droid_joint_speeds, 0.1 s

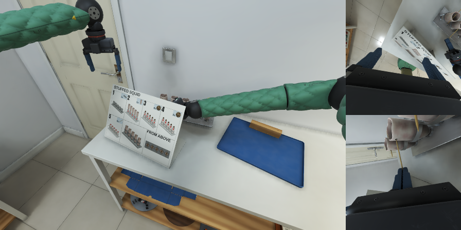R joints 91 36 -113 107 8 -27 -16, 848 23 122, 65 62 -45, -17 -46 -87, 2. L joints 105 51 -92 97 -80 98 -133, 806 300 374, 0 0 -100, 0 -100 0, 110. Torso joints 732. Base. Camera 152 2 641, 77 0 -63, 0 -100 0

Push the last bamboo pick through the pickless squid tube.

[0.01, -0.01, -0.01, -0.07, 0.02, 0.06, -0.01, 1.00, 0.00, 0.00, 0.00, 0.00, 0.00, 0.00, 0.00, 0.00, 0.000, 0.000, 0.000, 0.00]
